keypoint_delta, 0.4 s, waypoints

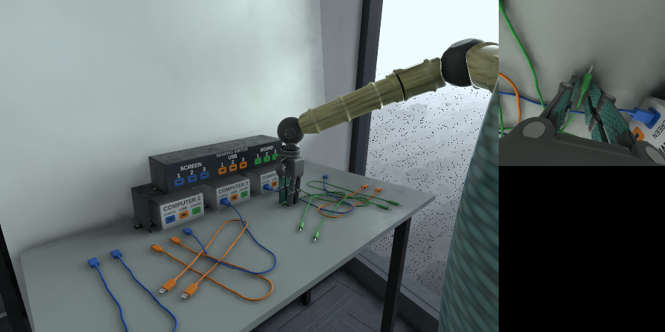R 126 412 938, -1 100 1, -65 -1 76, 22. Camera 430, -1 30 95, 100 2 0

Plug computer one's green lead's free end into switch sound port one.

R501502501485500516514500483
